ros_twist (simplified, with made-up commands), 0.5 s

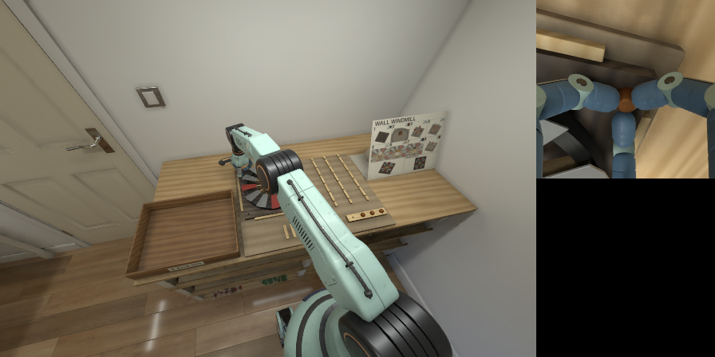R 688 198 866, 7 2 -100, 97 -25 6, 12, tips 0 -14 132, 13 6 132, -13 6 132. Base. Head -12 50. Camera 44 194 1561, 63 -13 -77, -21 -98 0

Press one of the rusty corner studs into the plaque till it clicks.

twist: {linear: {x: 0.002, y: -0.002, z: -0.034}, angular: {x: 0.00, y: 0.00, z: 0.00}}
gripper: {position: 0.000}
thumb: {thumb_x: 0.000, thumb_y: 0.000, thumb_z: 0.000}
index: {index_x: -0.003, index_y: 0.000, index_z: -0.002}
middle: {middle_x: 0.006, middle_y: 0.001, middle_z: -0.001}
cmd_vel: {linear: {x: 0.000, y: 0.000}, angular: {z: 0.000}}
head: {pan: 0.00, tilt: 0.00}
